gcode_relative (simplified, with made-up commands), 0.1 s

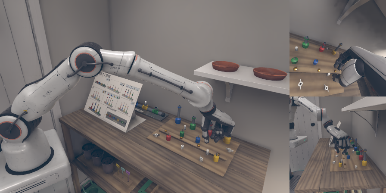R 768 -338 113, -1 1 -100, 98 -18 -1, 24, tips 21 44 177, 33 89 178, 9 90 178, -14 57 94, -31 55 84. Base. Camera 109 -727 639, 52 74 -41, 82 -57 2

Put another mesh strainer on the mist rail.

G91 G1 X-0.1 Y-1.7 Z-5.5 A0.0 B0.0 C0.0 S24.4
